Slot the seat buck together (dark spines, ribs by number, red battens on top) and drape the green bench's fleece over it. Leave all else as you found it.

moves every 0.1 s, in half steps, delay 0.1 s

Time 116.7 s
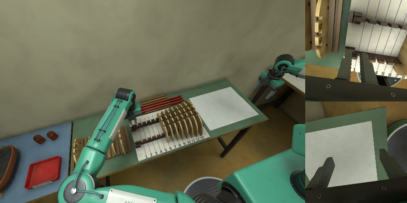C549 R662667408500600500532500405082e738615353 L466669358501600499595499532016e443622269

L406528472
L427526477
L451528485
L474528491
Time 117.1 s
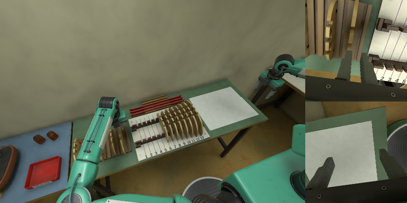C549 R662667408500600500532500405082e738615353 L446676352501600499595499532016e441627260

L491528497
L499516498
L502504499
hold
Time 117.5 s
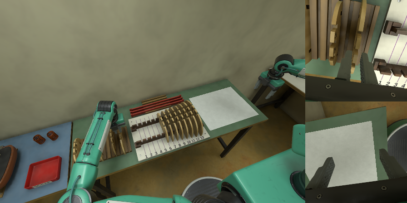C549 R662667408500600500532500405082e738615353 L443681352500600499595500532016e441629259

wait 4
L503498498
hold
L502498499
hold
hold
L500510500
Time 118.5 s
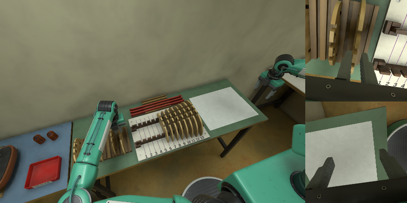C549 R662667408500600500532500405082e738615353 L444681352500600499595500532016e441629259

L499522498
L499532498
L501536497
L502532499e500502507
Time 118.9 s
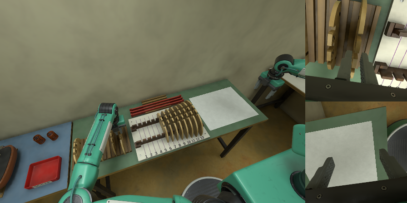C549 R662667408500600500532500405082e738615353 L443686352500600499595500532016e441630259

L501526497e501498504
L502514499
hold
hold
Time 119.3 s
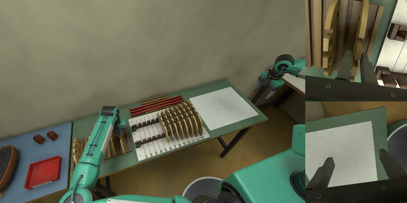C549 R662667408500600500532500405082e738615353 L443691352500600499595500532016e441630259

L501496497500500500491
hold
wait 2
L502496499
L502484499
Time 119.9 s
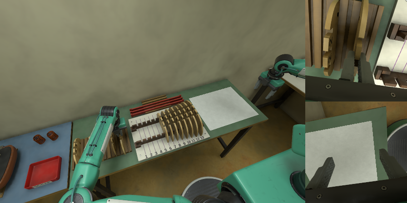C549 R662667408500600500532500405082e738615353 L443691352500600499595500532008e441630259

L502466499
L506440501
L514418503
L537412509
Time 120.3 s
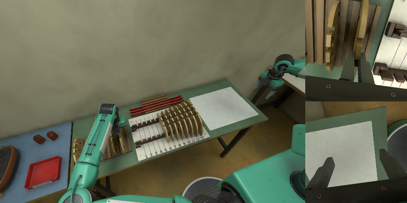C549 R662667408500600500532500405082e738615353 L444685352500600499595500532008e441629259

L562418513
L584442520e507472539
L599468525e509472545
L606488527
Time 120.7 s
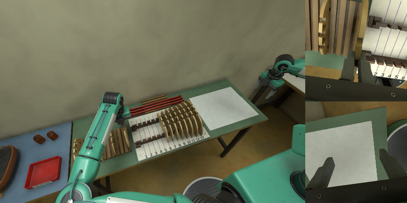C549 R662667408500600500532500405082e738615353 L452670354500600499595500532008e442624264

L608498528
L608502528
L607504526e518484565
L604502526e522480568
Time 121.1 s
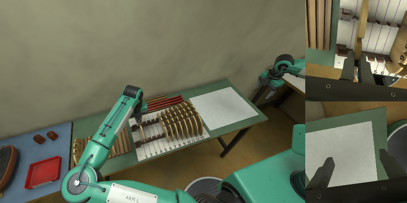C549 R662667408500600500532500405082e738615353 L474668361500600499595500532008e444621275

L596500524e523484566
L576506519e520492554
L553514510e515500540
L527522504e507504522
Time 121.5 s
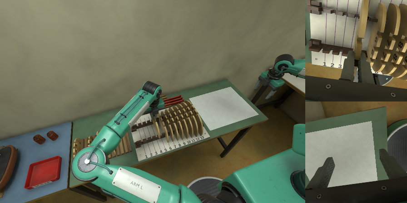C549 R662667408500600500532500405082e738615353 L497669367500600499595500532008e448617288

L510524500
L501516497
L499506498
hold
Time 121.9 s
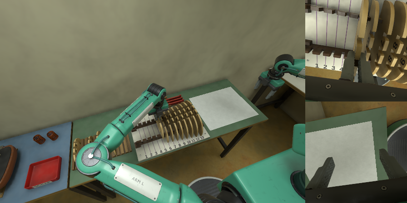C549 R662667408500600500532500405082e738615353 L500674368500600499595500532008e449618291

hold
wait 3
L498498497
hold
hold
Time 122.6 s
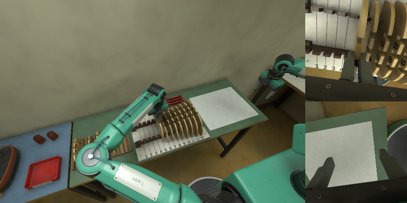C549 R662667408500600500532500405082e738615353 L500674368500600499595500532008e449619290

hold
L502508499
L502518499
L501526497
L501530497
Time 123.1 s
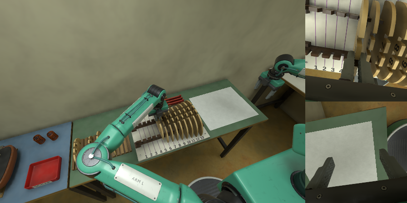C549 R662667408500600500532500405082e738615353 L500676368500600499595500532008e449619291

L501530497
L501530497
L501530497
L499530498
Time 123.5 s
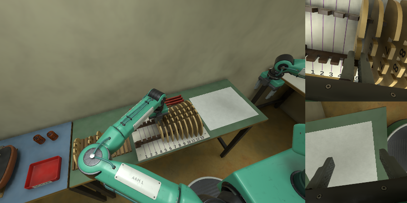C549 R662667408500600500532500405082e738615353 L500683368500600499595500532008e449622291

L499526498
L501522497
L501512497
hold
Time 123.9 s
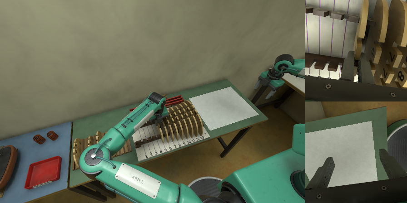C549 R662667408500600500532500405082e738615353 L500689368500600499595500532008e448625291

hold
L499500498500500500508
hold
hold
hold
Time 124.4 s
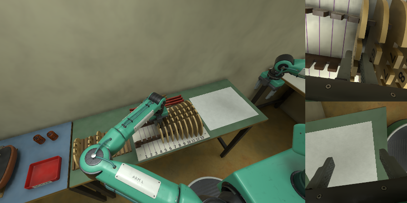C549 R662667408500600500532500405082e738615353 L500689368500600499595500532016e448625292

L501490497
L501476497e503484501
L501450497
L499422498
L489402495
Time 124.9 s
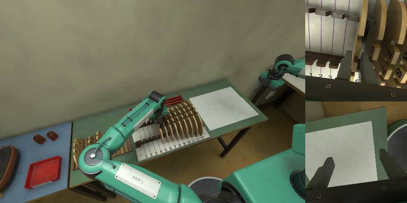C549 R662667408500600500532500405082e738615353 L500684368500600499595500532016e449622291

L473396489
L446412481e492474464
L417444474e485486445
L398478468
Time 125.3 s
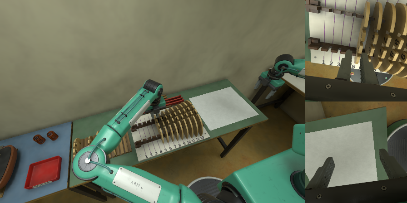C549 R662667408500600500532500405082e738615353 L495665366500600499595500532016e448616286

L390504466
L390520466501500502500
L390524466
L391522468e488522447
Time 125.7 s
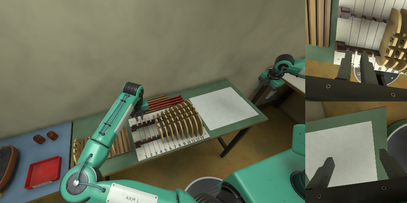C549 R662667408500600500532500405082e738615353 L473664360501600499595500532016e444620272

L391522468e492516452
L393522466
L392522465
L391522468
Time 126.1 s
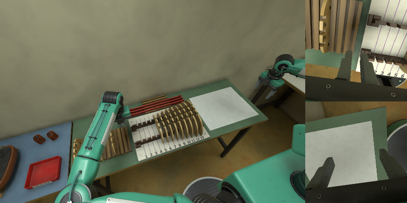C549 R662667408500600500532500405082e738615353 L450669353500600500595500532016e442625261

L391524468
L394522468
L399520469e500504486
L414520474
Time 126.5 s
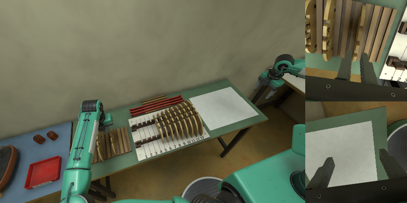C549 R662667408500600500532500405082e738615353 L427674346501600500595500532016e441629255

L438522479
L462526487
L482526495
L496522498
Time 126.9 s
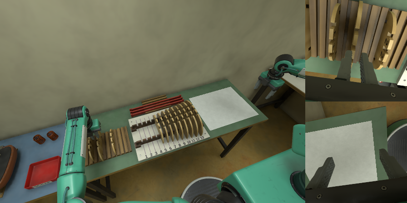C549 R662667408500600500532500405082e738615353 L413679341500600500595500532016e441630253

hold
hold
L502498499
hold
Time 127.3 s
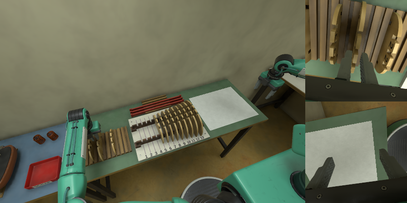C549 R662667408500600500532500405082e738615353 L412682341500600500595500532016e441630253

hold
hold
L504496499
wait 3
L502510499
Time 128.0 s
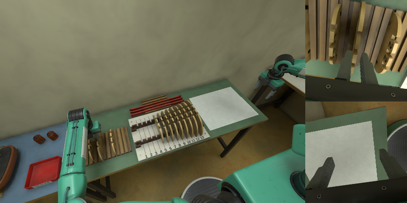C549 R662667408500600500532500405082e738615353 L413682341500600500595500532016e441630253

L502524499
L501534497
L501534497
L501530497502500499500
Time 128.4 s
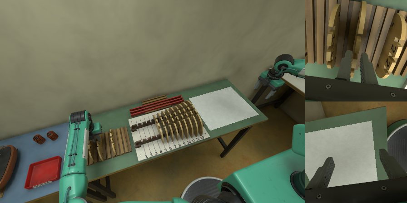C549 R662667408500600500532500405082e738615353 L413687341500600499595500532016e441631253

L502526499
L502514499
hold
hold
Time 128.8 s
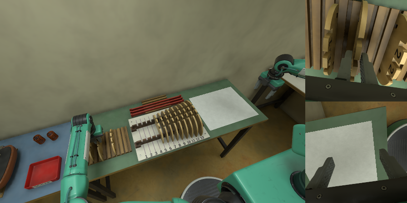C549 R662667408500600500532500405082e738615353 L413692341500600500595500532016e441633253

L501496497500500500491
hold
L502498499
hold
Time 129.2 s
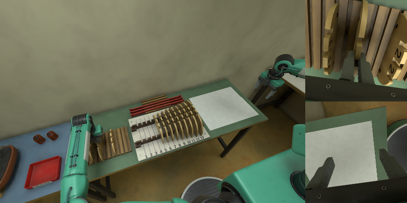C549 R662667408500600500532500405082e738615353 L413692341501600500595500532008e441633253

L502496499
L502482499500500500497
L502462499500500500505
L503434498e500482507
L509410499e502476506
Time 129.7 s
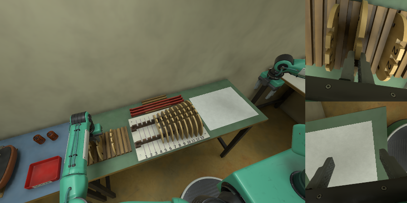C549 R662667408500600500532500405082e738615353 L413689341501600500595499532008e441632253

L526396506e502474511
L549402512e503474515
L577428520
L599458525
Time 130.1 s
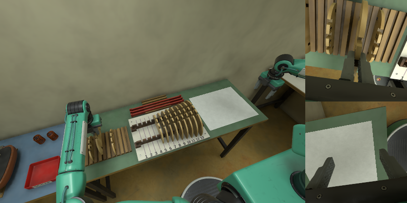C549 R662667408500600500532500405082e738615353 L420668344500600500595500532008e441627254

L611484529
L613500532
L613508532e503488537
L615508531e505484543
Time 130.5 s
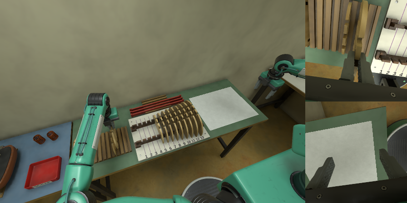C549 R662667408500600500532500405082e738615353 L442665350500600500595500532008e441625258

L615508531e506484549
L614508529
L612508530
L612508530
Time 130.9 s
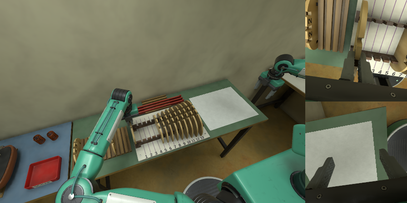C549 R662667408500600500532500405082e738615353 L466667357500600500595500532008e442622266

L610508530e517482568
L603506527
L582508522
L558516514
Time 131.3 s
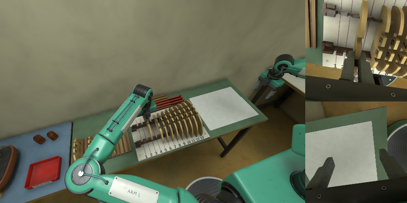C549 R662667408500600500532500405082e738615353 L487669364500600500595500532008e445619279

L529522507
L511526502
L502518499
L501506497
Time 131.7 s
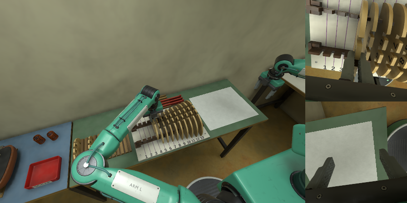C549 R662667408500600500532500405082e738615353 L493674365500600500595500532008e447620285

hold
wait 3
L498498497
hold
hold
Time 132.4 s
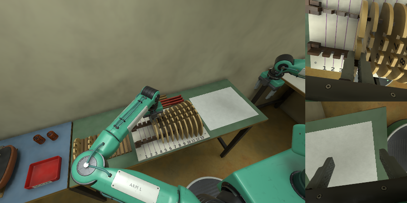C549 R662667408500600500532500405082e738615353 L493675365500600500595500532008e447621285

hold
L500508500498500501500
L500520500
L500528500
L502530499
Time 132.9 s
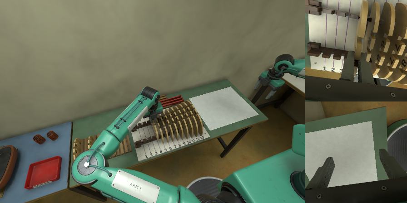C549 R662667408500600500532500405082e738615353 L493676365500600499595500532008e447621285

L501530497e501506504
L501530497
L501530497
L501530497
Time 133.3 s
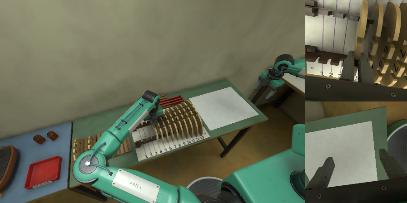C549 R662667408500600500532500405082e738615353 L493683366500600499595500532008e447623286

L499528498
L499522498
L501512497
L501502497
